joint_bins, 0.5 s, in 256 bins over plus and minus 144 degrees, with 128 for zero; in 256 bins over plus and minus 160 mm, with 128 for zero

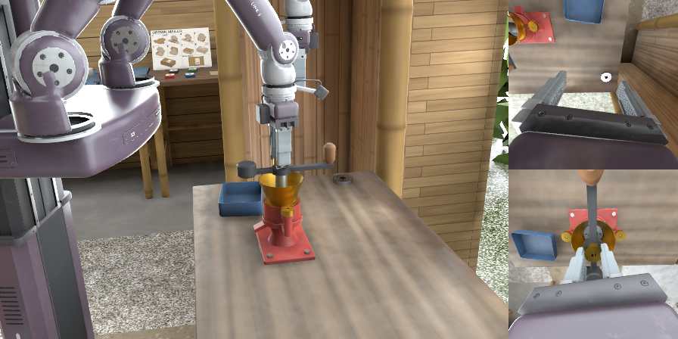R joints -34 34 24 87 0 35 -167, 412 50 208, -1 0 -100, 36 -93 0, 29. L joints 18 27 8 98 0 47 -18, 454 321 318, 0 0 -100, 0 100 0, 94. Torso joints 826. Base. Camera 453 -956 552, -9 93 -35, 100 8 -5

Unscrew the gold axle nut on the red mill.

128 128 128 128 128 128 156 120 128 128 128 128 128 128 128 255 128 128 128 128
